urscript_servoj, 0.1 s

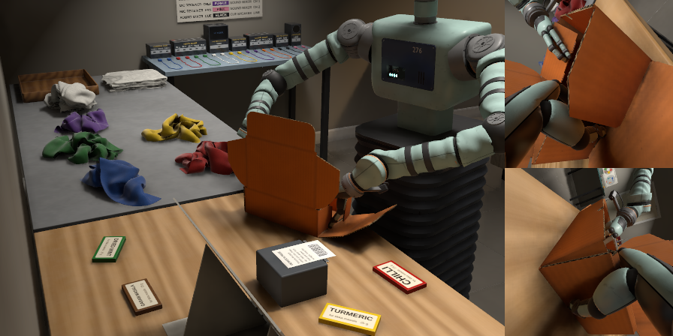R joints 44 49 -57 86 122 -40 -83, 505 -124 30, 40 26 -88, -12 96 24, 57, tips 13 19 104, 17 89 104, 2 86 104. L joints 57 48 -77 94 69 -30 -15, 501 93 16, 35 0 -94, -18 98 -6, 0, tips 14 -25 104, 17 -35 103, 4 -34 102. Torso joints 280. Base. Camera 1447 1009 686, -57 -74 -37, -79 62 -2
servoj([0.7650, 0.8612, -0.9909, 1.4942, 2.1281, -0.6948, -1.4503]) # right
rq_move(76) # right
set_thumb([0.013, 0.019, 0.104]) # right
set_index([0.017, 0.089, 0.104]) # right
set_middle([0.002, 0.086, 0.104]) # right
servoj([1.0035, 0.8432, -1.3371, 1.6371, 1.2077, -0.5182, -0.2564]) # left
rq_move(255) # left
set_thumb([0.014, -0.025, 0.104]) # left
set_index([0.017, -0.035, 0.103]) # left
set_middle([0.004, -0.034, 0.102]) # left
set_torso([0.280])
set_base([0.000, 0.000, 0.0000])

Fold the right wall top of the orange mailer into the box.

servoj([0.7534, 0.8555, -0.9733, 1.4754, 2.1574, -0.7168, -1.4737]) # right
rq_move(125) # right
set_index([0.018, 0.080, 0.107]) # right
set_middle([0.003, 0.077, 0.105]) # right
servoj([1.0019, 0.8419, -1.3383, 1.6321, 1.2084, -0.5139, -0.2610]) # left
set_thumb([0.019, -0.050, 0.094]) # left
set_index([0.015, -0.022, 0.096]) # left
set_middle([0.005, -0.024, 0.095]) # left
set_base([0.000, 0.000, -0.0001])
